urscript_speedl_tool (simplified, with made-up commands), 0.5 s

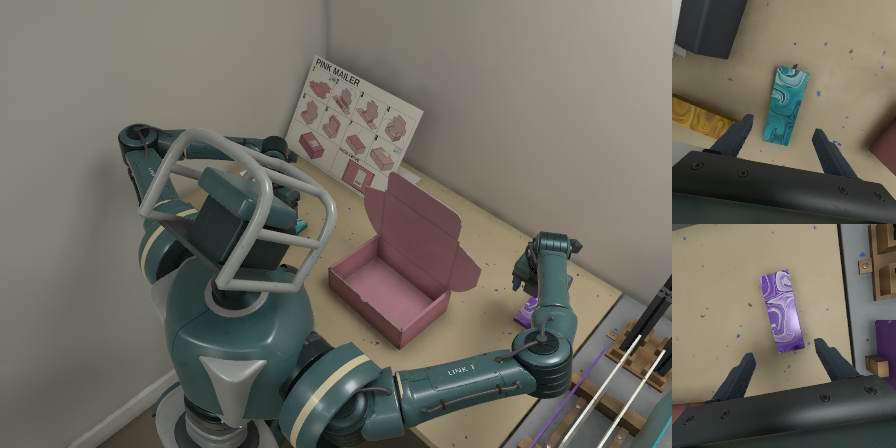R 457 993 744, 15 97 17, 73 0 -69, 82. L -140 1001 1011, 0 100 1, 77 1 -63, 82. Base. Camera 1089, 0 71 70, 100 -1 0

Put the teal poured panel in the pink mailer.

right: speedl(in_tool([0.058, 0.008, 0.020, 0.00, 0.02, -0.01]), a=5)
right: rq_move(65)
left: speedl(in_tool([0.000, 0.000, 0.000, 0.00, 0.00, 0.00]), a=5)
left: rq_move(65)
set_base([0.000, 0.000, 0.000])
